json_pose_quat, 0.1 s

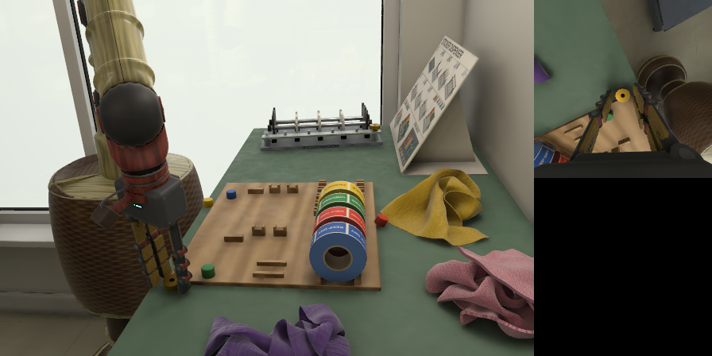R 347 -474 27, -3 18 -98, -94 33 9, 40. Camera 690 -1101 450, -25 90 -36, 97 24 -7
{"arm": {"position": [0.347, -0.474, 0.027], "rotation": [0.038, -0.572, 0.815, 0.082], "gripper": 0.040}}

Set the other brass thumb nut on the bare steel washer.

{"arm": {"rotation": [0.037, -0.572, 0.816, 0.079], "gripper": 0.000}}
